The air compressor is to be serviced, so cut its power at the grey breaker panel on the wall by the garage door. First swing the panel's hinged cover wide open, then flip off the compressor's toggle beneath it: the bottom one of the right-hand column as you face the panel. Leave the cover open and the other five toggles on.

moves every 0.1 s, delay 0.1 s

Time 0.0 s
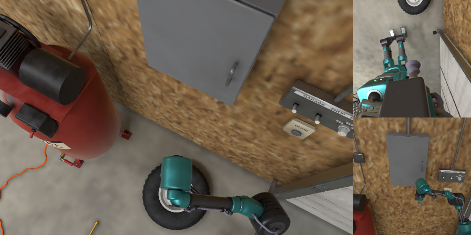C571 R502729279500600500547500588040e562717256

hold
R503498503502500502500
R509495508504501505500
R519489517508502509500
R528483526513503515500
R534479532516504518500
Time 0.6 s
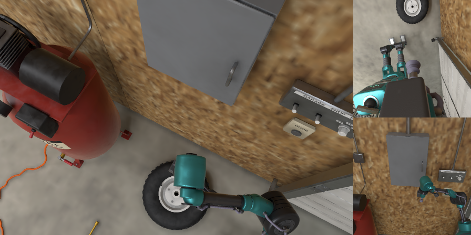C571 R508725285489599510549497587040e568718257

R536478535518504520500
R536478536518504520500
R537477536518504520500
R537476536518504520500
R537477535518504520500
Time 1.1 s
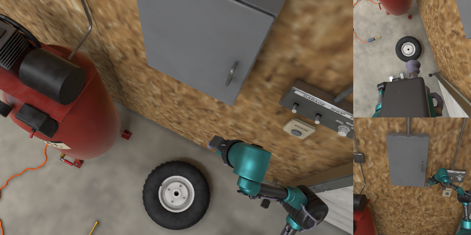C571 R528712304456579542558490581040e591728262

R537477535518505520500
R536477535518505520500
R535477535518504519500
R534478534518504519500
R528482527514504516500
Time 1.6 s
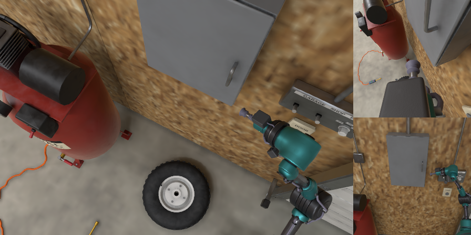C571 R549699324437539567569489572040e603744268

R519488518509503510500
R510493509505501505500
R504497503502501502500
R500499501501501501500
R499500500
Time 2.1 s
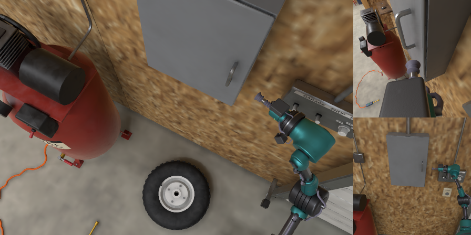C571 R556695331435521573573490568040e604750270

hold
R498500503500499500500
R494500508
R490500515500499500500
R485501521500498500500
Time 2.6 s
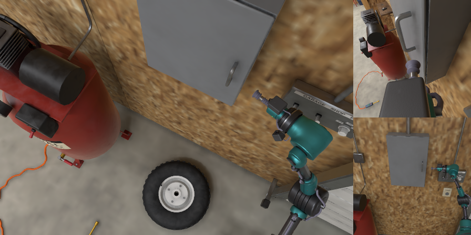C571 R554695333434521572572490569040e603749270

R484501522
R484500519500499500500
R485500516500499500500
R486500513500499500500
R486500511
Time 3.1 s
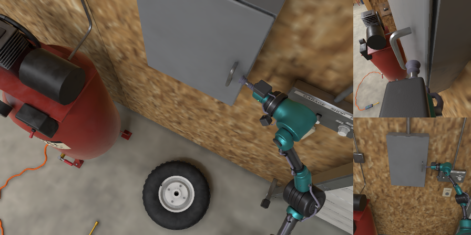C571 R545695344432521570570490571040e597742270

R486500510
R486500509
R486500508
R487500506
R490500505
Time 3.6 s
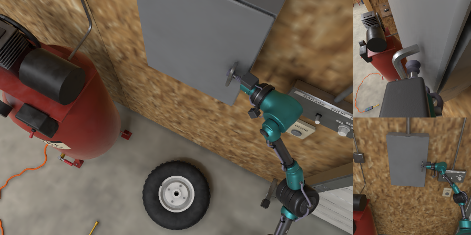C571 R538695349432521570570490571040e590737270

R494500502500501500500
R495500496500502500500
R493500489500505500500
R488500483500509500500
R482500477500512500500
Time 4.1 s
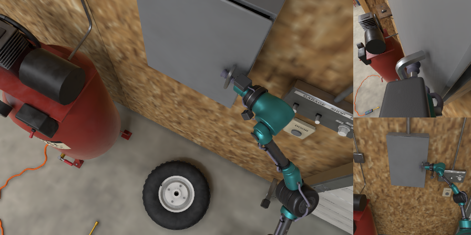C571 R534695347436521574574490567040e590736269

R479499474500514500500
R477500475500514500500
R476500476501514500500
R477500479500514500500
R479500482500512500500
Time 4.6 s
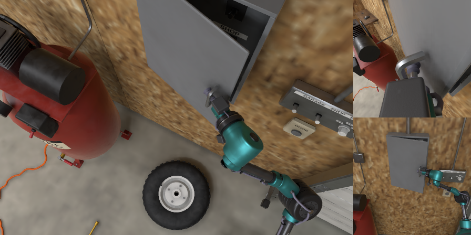C571 R522695333458521588589489545040e591733267

R483500487500509500500
R489500492500506500500
R496501493500503500500
R504500490
R511499485
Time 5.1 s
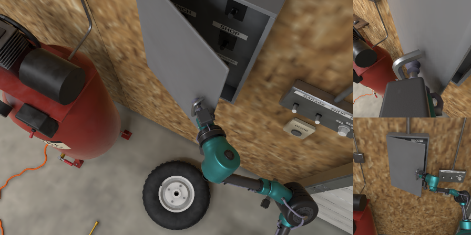C571 R515695327469521593594489533040e585727264

R515500480
R517500477501498501500
R518500476502495501500
R521500481504491502500e523525509
R524500489505488502500
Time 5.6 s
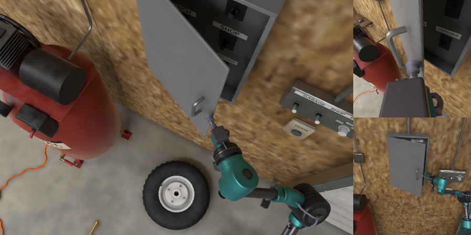C571 R525695315464517592592490538040e595732263

R524501501506486503500
R521501513506486504500
R512501522506487504500
R502500526505487504500
R491500525504490503500
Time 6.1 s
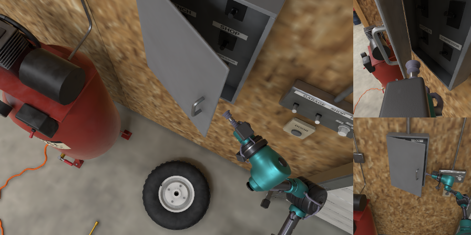C571 R535695320441504580580490559040e603751271

R481500520503494502500
R475502509
R473505498
R470508490
R466512486500501501500
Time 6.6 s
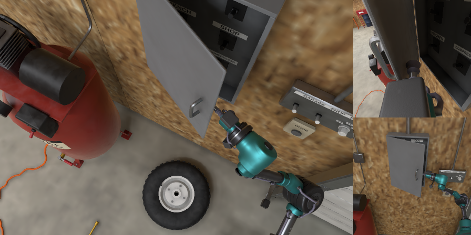C571 R523696326435500576575490565040e600749272

R461514485
R457516486501501500500
R454517488501501500500
R453518491500501501500
R452518495500501501500
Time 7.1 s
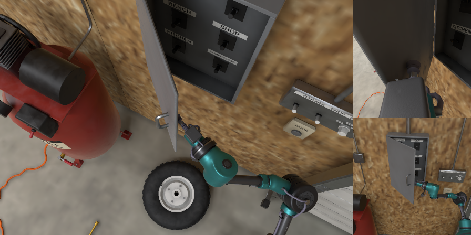C571 R500705318436499577577490563040e592742272

R453517499501501500500
R453518502501501500500
R454517506501501501500
R456517510
R459517512500501500500
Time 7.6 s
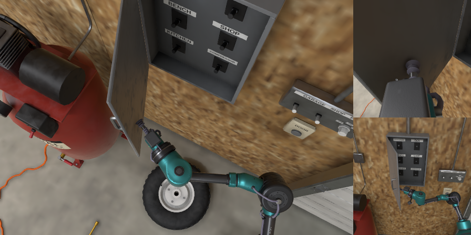C571 R473715319438498579578490561040e573735272

R463516513500501500500
R466515515501501501500
R471514516
R474513516500501500500
R478510515500501500500
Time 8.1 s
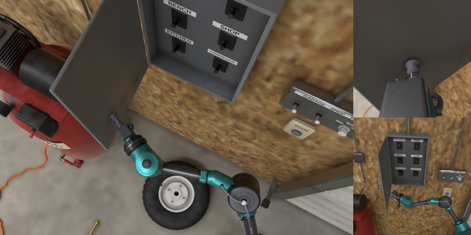C571 R454723327440497580580491560040e552736272

R481509514e474516501
R484509513501501500500e477518501
R487509513
R489505510
R492504508
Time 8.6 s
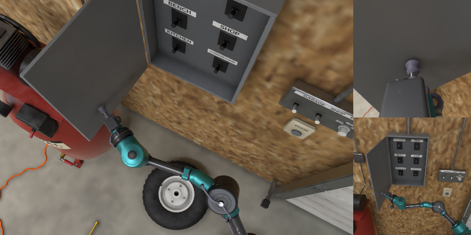C571 R445728335441497581581490558040e538744271

R496503505
hold
R500500500
hold
hold
R505499498500502500500
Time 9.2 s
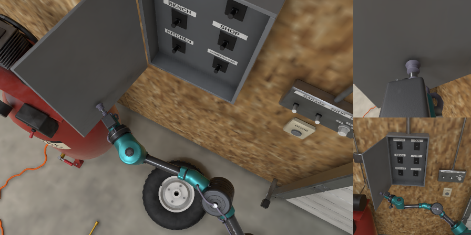C571 R443729337441497581581490558040e534746270

R512499497499504500500
R526497495498507500500
R541497493497512500500
R551495492496515499500
R554495493496516499500
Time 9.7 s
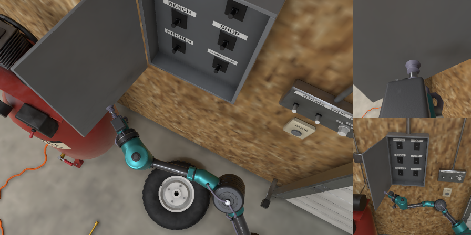C571 R454728334451499587587492549040e544741272

R555496496496517499500
R557496499495518499500
R557495502495518499500
R556495505495518499500
R556495508495519498500
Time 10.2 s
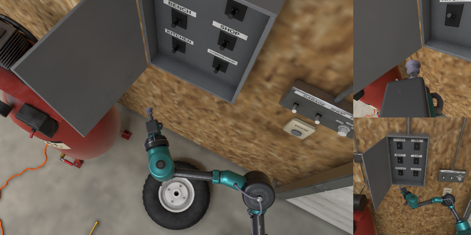C571 R485725333480506598598493521040e563737274

R556494511495519498500
R554495514495519499500
R551495515496518499500
R541496514496515499500
R527497510497510500500
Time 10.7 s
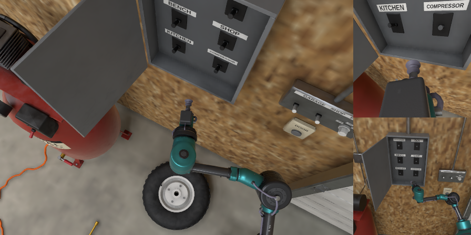C571 R514723339514515598599491487040e574738274

R514498506499506500500
R505500503
hold
hold
R501499501
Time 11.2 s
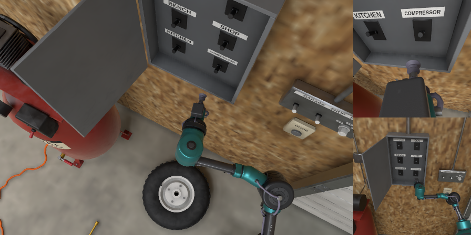C571 R522722342524517596597490478040e575738274

R505496510502503499500
R510493520505507498500
R515489530507510497500
R519488535508512497500
R519490535508511497500
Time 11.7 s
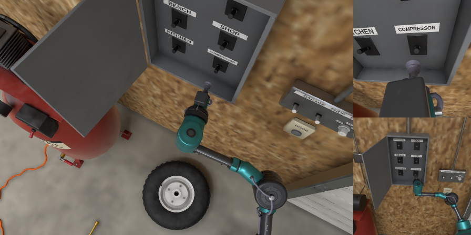C571 R528718353536509593593489465040e571738274

R517494532507509498500
R512500523505506498500
R507506514
R504510507501501500500
R502513503
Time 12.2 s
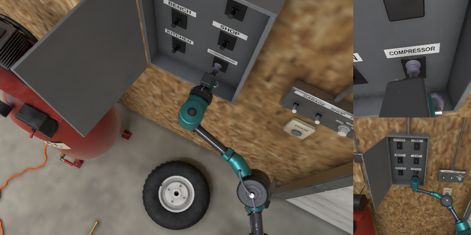C571 R534718366547500588588490453040e561741276

R500514501
R500515500
R500516501
R501518503
R501515504
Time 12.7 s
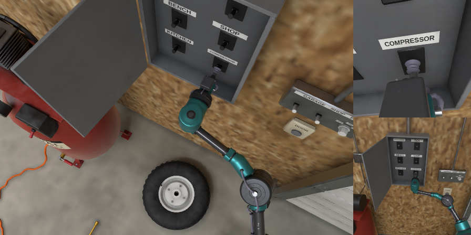C571 R534723365547499588588490453040e563743277

hold
R500502500
hold
R500501501
R498498497
R494494491
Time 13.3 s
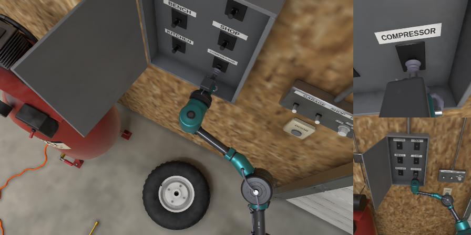C571 R535726366547500588588490453040e564744278

R488490479
R483491468
R479493461
R477495457
R477497457
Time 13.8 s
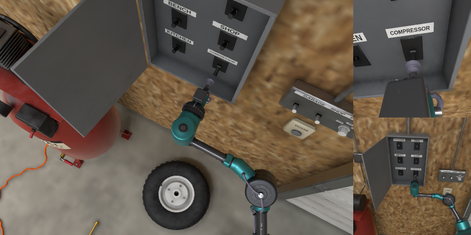C571 R527722352547500588588490453040e566740275

R479498462
R485499472
R490499482
R495500492
hold
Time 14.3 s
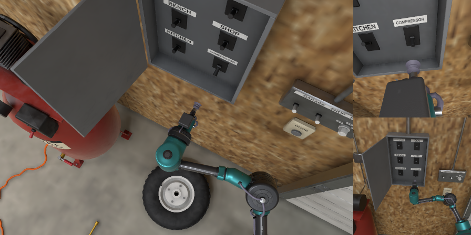C571 R518721334547500588588490453040e564736273

R500500500
hold
hold
hold
hold
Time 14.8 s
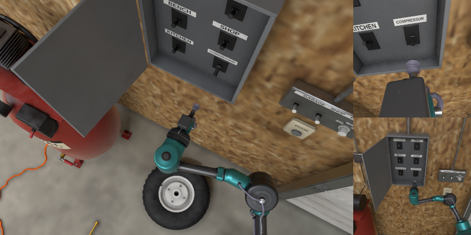C571 R518721334547500588588490453040e564736273

hold
hold
hold
hold
hold
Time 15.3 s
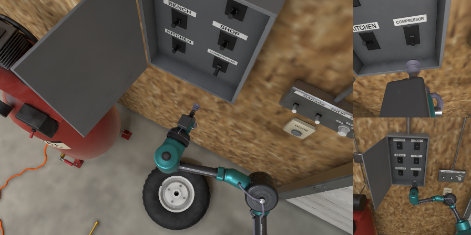C571 R518721334547500588588490453040e564736273

done
